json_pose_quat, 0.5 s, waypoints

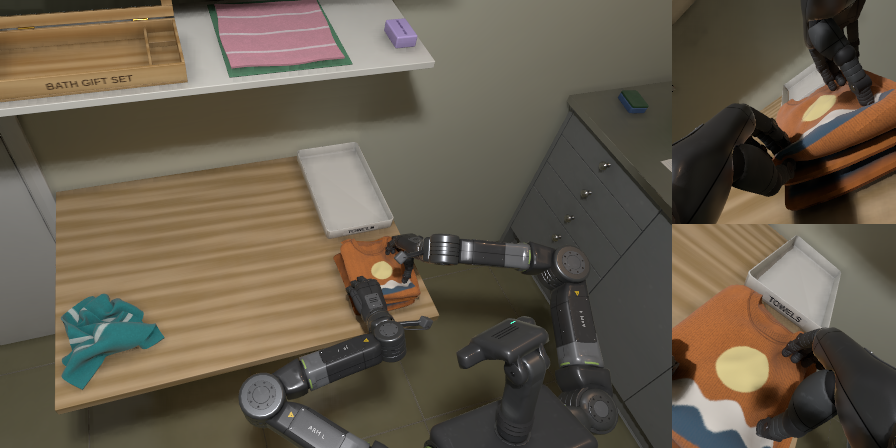R 629 -28 65, 0 10 -99, 100 -1 0, 83, tips 16 -2 124, 21 96 126, 4 96 125, -13 97 122, -28 97 106. L 571 92 56, 50 -9 -86, -86 5 -51, 7, tips 16 -41 122, 21 -62 125, 4 -63 125, -12 -60 122, -27 -62 110. Base. Camera -48 537 1244, 56 -30 -77, -36 -93 9
{"right": {"position": [0.629, -0.028, 0.065], "rotation": [0.035, -0.710, -0.702, -0.038], "gripper": 0.083, "thumb": [0.016, -0.002, 0.124], "index": [0.021, 0.096, 0.126], "middle": [0.004, 0.096, 0.125], "ring": [-0.013, 0.097, 0.122], "little": [-0.028, 0.097, 0.106]}, "left": {"position": [0.571, 0.092, 0.056], "rotation": [0.161, -0.655, 0.708, -0.210], "gripper": 0.007, "thumb": [0.016, -0.041, 0.122], "index": [0.021, -0.062, 0.125], "middle": [0.004, -0.063, 0.125], "ring": [-0.012, -0.060, 0.122], "little": [-0.027, -0.062, 0.110]}, "base": [0.000, 0.000, 0.000]}

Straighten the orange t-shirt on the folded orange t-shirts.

{"right": {"position": [0.629, -0.027, 0.064], "rotation": [0.036, -0.710, -0.702, -0.037], "thumb": [0.015, -0.001, 0.124], "index": [0.021, 0.096, 0.125], "ring": [-0.013, 0.096, 0.122]}, "left": {"position": [0.568, 0.092, 0.053], "rotation": [0.160, -0.655, 0.708, -0.209], "gripper": 0.027, "thumb": [0.015, -0.023, 0.125], "index": [0.021, -0.065, 0.126], "middle": [0.003, -0.065, 0.125], "ring": [-0.012, -0.065, 0.122], "little": [-0.027, -0.067, 0.110]}}
